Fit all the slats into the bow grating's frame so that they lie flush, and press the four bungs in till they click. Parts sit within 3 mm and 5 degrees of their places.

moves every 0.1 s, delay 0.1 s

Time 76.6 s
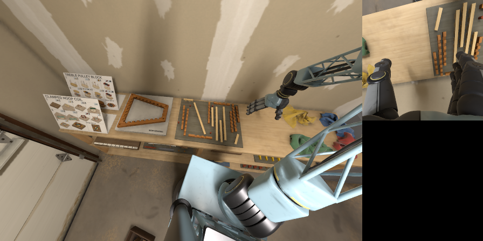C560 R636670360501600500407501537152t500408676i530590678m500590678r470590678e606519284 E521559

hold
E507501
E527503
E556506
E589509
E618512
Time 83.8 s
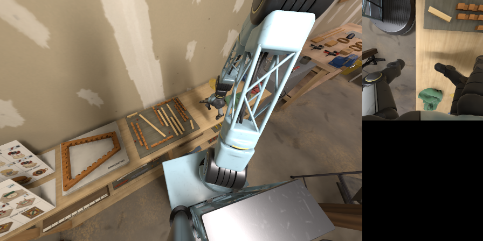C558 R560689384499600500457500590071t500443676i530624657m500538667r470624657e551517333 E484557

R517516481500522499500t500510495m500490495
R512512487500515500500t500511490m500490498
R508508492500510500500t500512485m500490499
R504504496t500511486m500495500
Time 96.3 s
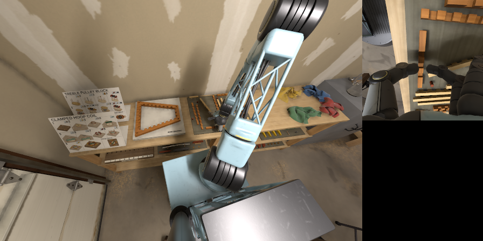C558 R571719375499599510488490599016t500479658i530622660m500518660r470622660e572536352 E484557

hold
R500500500
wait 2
R500505500
R500511500500501500500
R500515500
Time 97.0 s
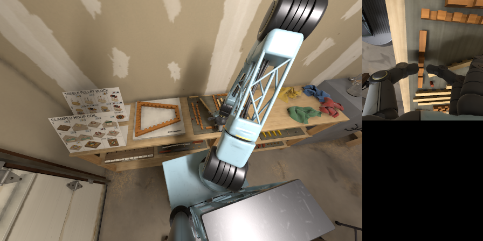C558 R571719375499599510488490599016t500479658i530622660m500518660r470622660e573536353 E484557

R500515500501501500500
R500512499
R501509499
R500504500500500500500
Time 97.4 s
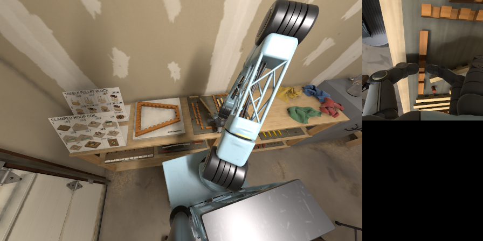C558 R571725375499599511490489599016t500479658i530622660m500518660r470622660e575542357 E484557

R500501500
hold
R500500500t500502500i500503497m500498500r500503497
Rt500505500m500495500
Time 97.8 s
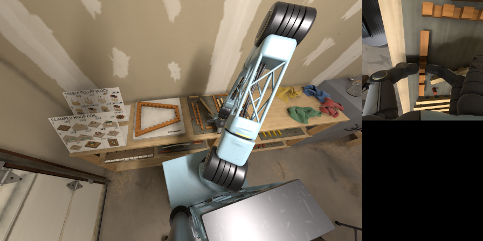C558 R571726375499599511490489599016t500479658i530622660m500518660r470622660e576543358 E484557

hold
Rt500504500m500495500
Rt500500499i500503497m500498499r500503497
Ri500500499m500497498r500500499
Ri500498501r500498501
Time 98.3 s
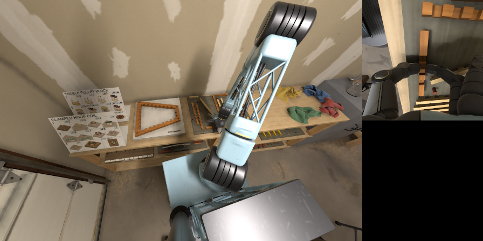C558 R571726375499599511490489599010t500482658i530621661m500516661r470621661e576543358 E484557

Rt500502499i500498501m500496498r500498501
Rm500497499
Ri500502498r500502498
hold
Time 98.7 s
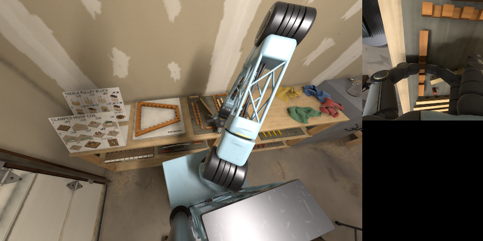C558 R571726375499599511490489599010t500482658i530613666m500515660r470613666e576543358 E484557

R500499500t500503499m500496499
R500493500i500504497m500495498r500503497
R500484500
R499472500t500504498i500504497m500495497r500503497
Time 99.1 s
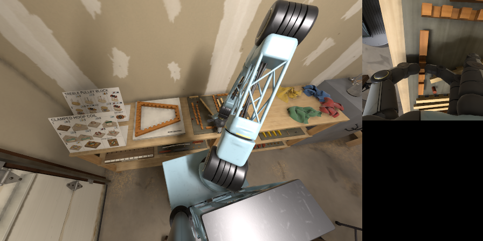C558 R571724375499599511490489599009t500482658i530611668m500514660r470611668e575542357 E484557

R495464501500502500500i500502499m500494497r500503498
R485462504500506500500t500505498i500499500m500493497r500502499
R475467508500510500500i500498501m500492496r500501499
R467478510500513500500i500496502r500498501
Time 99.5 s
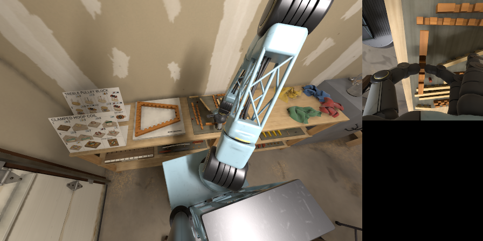C558 R567710376499599512495488599009t500483658i530611668m500514660r470611668e567530348 E484557

R464489510500514500500t500505497i500492505
R465495510500514500500i500492505r500495503
R465496510500514500500i500492505r500494504
R464496510500514500500e457499502
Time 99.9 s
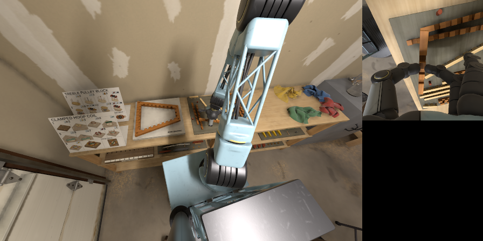C558 R553705381502599512515488598009t500483658i530604672m500514660r470608670e549525346 E484557

R463497510500513499500r500495502e457500500
R464497511500513499500r500499501e458501499
R463497511501515500500i500499500r500499500
R461497511501515500500r500497501
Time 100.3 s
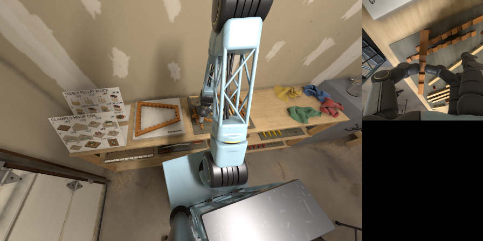C558 R538704385504599511534488593009t500483658i530600674m500514660r470604673e532525346 E484557

R463498510501514499500i500499500r500501499e457504495
R463498511500515499500i500497501r500498501e459504495
R459499512500516500500r500496502e459506494
R455499513501518500500i500496501r500496502e459507493
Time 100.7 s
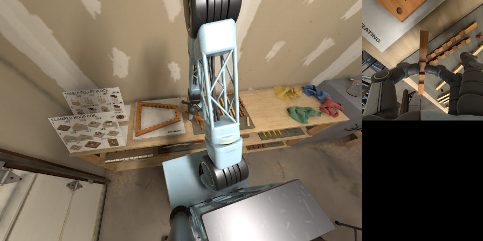C558 R523703390507599511554487583008t500483658i530598675m500514660r470602673e514526344 E484557

R451500514501519499500e460509493
R449501514501520499500r500498501e462511495
R446502516501521499500e458514494
R442503517501523499500
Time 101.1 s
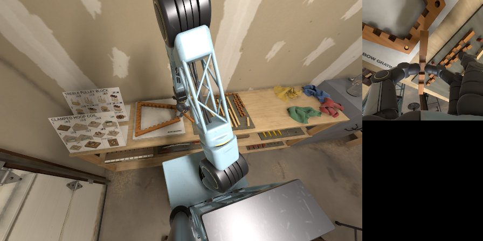C558 R502703396511599509575486565008t500483658i530594676m500514660r470598675e498529342 E484557

R439505518500524499500
R437507518500525500500
R437508519501525500500
R444508516501522499500
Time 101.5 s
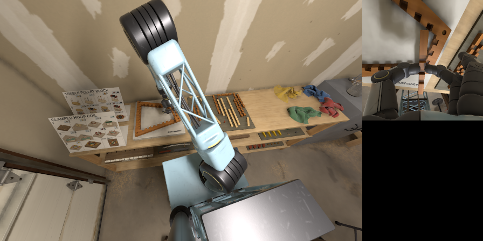C558 R477706404514599505593485535008t500483658i530594676m500514660r470597676e477538339 E484557

R454509513501517499500
R472512508501511500500
R489514504501505501500
R499510501500501501500
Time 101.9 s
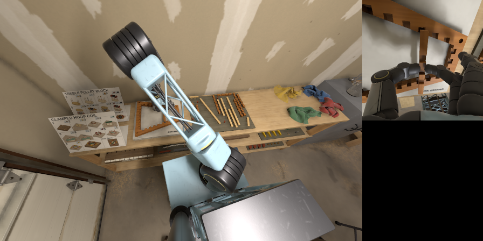C558 R461711409517599502598483513008t500483658i530594676m500514660r470597676e461551338 E484557

hold
R501500500
hold
R500500500
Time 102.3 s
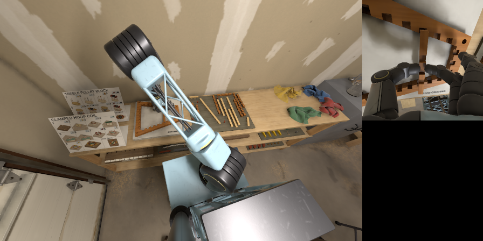C558 R461712409516599502598484513008t500483658i530594676m500514660r470597676e461551339 E484557

hold
hold
R500500500500501500500
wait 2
R501501502498500500500
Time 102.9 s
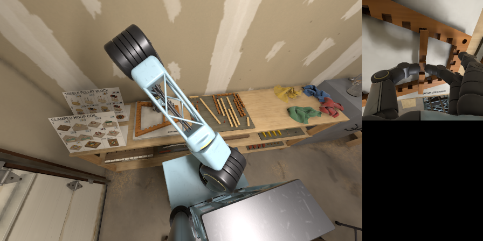C558 R461712409516599502598484512008t500483658i530594676m500514660r470597676e461552339 E484557

R501503504498501500500
R501505504
R500505501
R500504499
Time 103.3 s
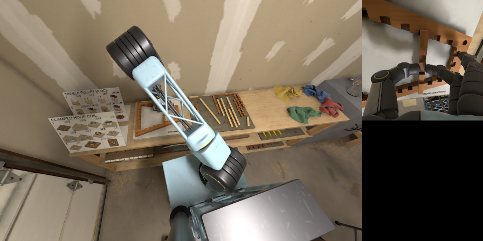C558 R461713410516599500598484512008t500483658i530594676m500514660r470597676e462553340 E484557

R501503500
R501504500
R500503500
R498502499
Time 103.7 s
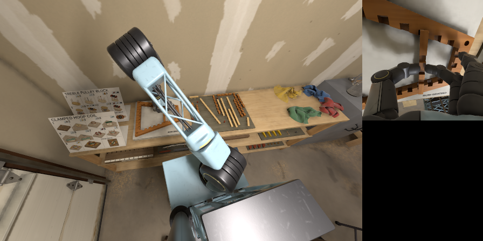C558 R461715410516599500598484512008t500483658i530594676m500514660r470597676e461554342 E484557

R498502500
R499503500
R501505500
R501506500
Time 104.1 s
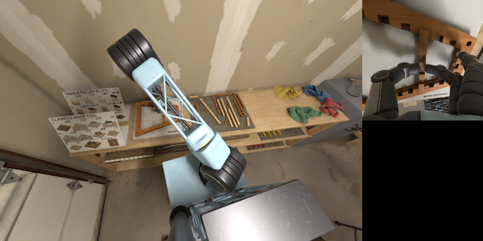C558 R460716410516599500598484512009t500483658i530594676m500514660r470597676e461555342 E484557

R501506500
R501505500
R501504500
hold
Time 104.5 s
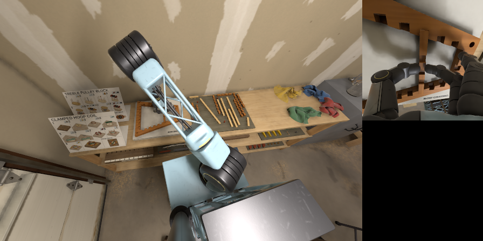C558 R461718410516599500598484512009t500483658i530594676m500514660r470597676e460557343 E484557

hold
hold
Rt500503498m500495497
Rt500501500m500499500
R501500501t500499500m500501500
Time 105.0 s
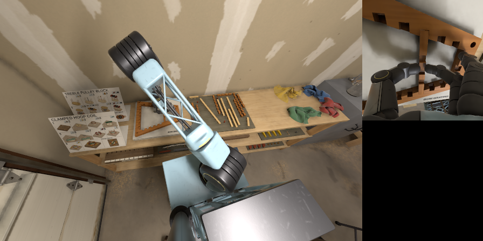C558 R461719410516599500598484512009t500483658i530595676m500514660r470597676e460557343 E484557

hold
R500500500t500498500m500502500
Rt500498500m500502500
Rt500498500i500503499m500503500r500502499
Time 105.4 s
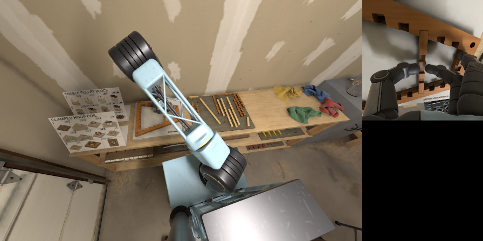C558 R461719410516599500598484512011t500482658i530594676m500516660r470597676e460557343 E484557

hold
Ri500503499
Ri500502499
R501498500
R501491500
R504482500i500503498r500504498
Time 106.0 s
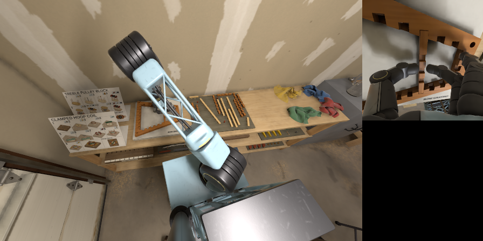C558 R461718410516599500598484512015t500480658i530598675m500518661r470598675e460557343 E484557

R513474501i500514492r500515491
R526472503t500499500i500516490r500516490
R545477506499499501500i500520487r500515490
R559485507500499502500i500515490r500513490
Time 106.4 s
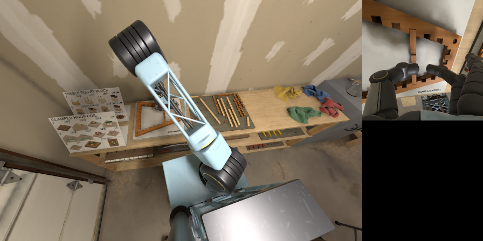C558 R468708411516599501598484512015t500480658i530610667m500518660r470612667e465550341 E484557

R567491508i500511492r500510492
R568494507500499501500r500507494
R567498507500499501500r500504496
R567502508500499501500i500503497
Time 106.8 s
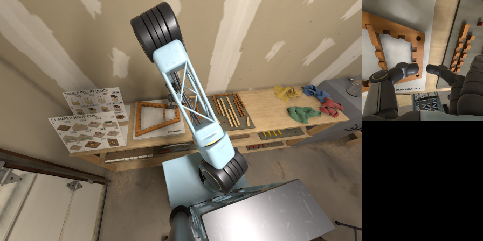C558 R499705414513599501598487514016t500479658i530621660m500518660r470623658e486541348 E484557

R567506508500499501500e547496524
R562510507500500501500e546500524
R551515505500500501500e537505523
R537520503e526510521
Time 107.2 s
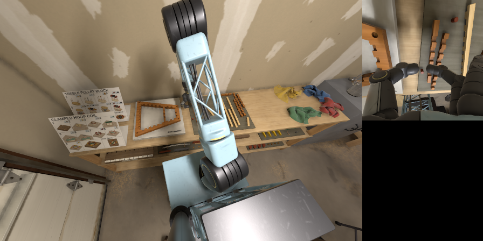C558 R522708416511599501598489515016t500479658i530622660m500518660r470624657e500540356 E484557

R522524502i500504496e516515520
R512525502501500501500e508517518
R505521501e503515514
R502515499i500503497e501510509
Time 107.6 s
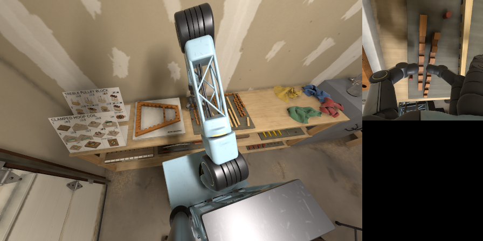C558 R531718417510599501598490515016t500479658i530622660m500518660r470624657e508546364 E484557

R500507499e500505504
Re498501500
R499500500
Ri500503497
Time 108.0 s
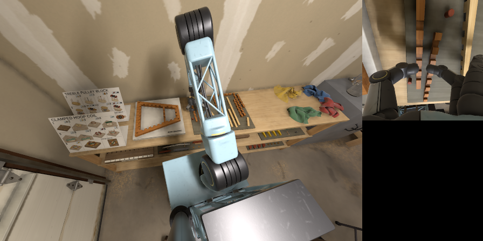C558 R531720417510599502598490515016t500479658i530621660m500518660r470624657e508548367 E484557

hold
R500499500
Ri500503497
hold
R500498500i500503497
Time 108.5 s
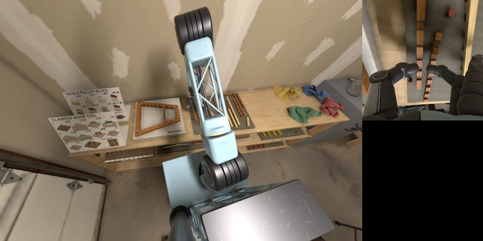C558 R531720417510599502598489515016t500479658i530619662m500518660r470624657e508548367 E484557

R500492500i500503497
R501485502i500503497
R502476507i500507494e502487489
R505474516500501500500e503489491
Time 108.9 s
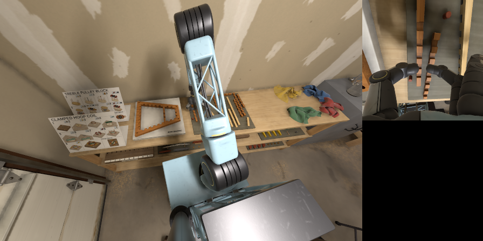C558 R531716417510599502598489515016t500479658i530617663m500518660r470624657e508546365 E484557

R509480530499502500500i500507494e505499501
R512493539499503499500e506511512
R512506537e505519518
R509515527500502500500e504522519
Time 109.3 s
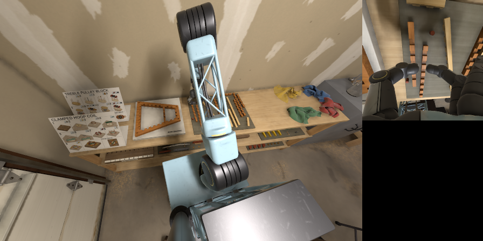C558 R535711431511599500599489512016t500479658i530625657m500518660r470624657e510548366 E484557

R505521515
R503523508
R501519503
R500512501
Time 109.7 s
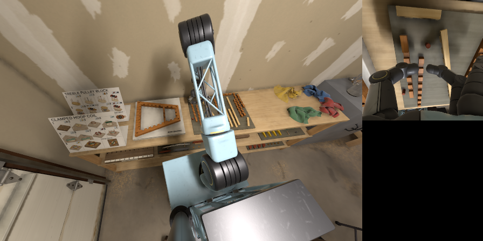C558 R537718436511599500599489511016t500479658i530625657m500518660r470624657e511554372 E484557

hold
R500502499
hold
hold
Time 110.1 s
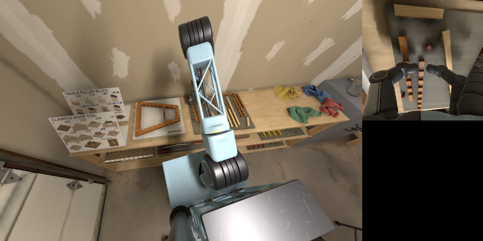C558 R537720436511599500599489511016t500479658i530625657m500518660r470624657e511556373 E484557

hold
R498497498
R495495494500499500500
R490496486500498500500
R485498479500497500500
